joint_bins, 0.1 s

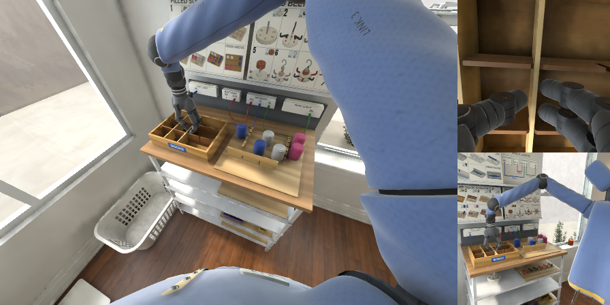R joints 119 -6 -122 85 -61 34 -68, 756 197 65, -3 -6 -100, -37 -93 7, 12, tips 0 -18 176, 15 17 178, -15 16 178. Torso joints 571. Camera 137 -1 546, 68 0 -73, 0 -100 0

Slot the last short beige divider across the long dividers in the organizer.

130 129 129 128 127 130 128 21 128 128 128 128 128 128 128 128 128 128
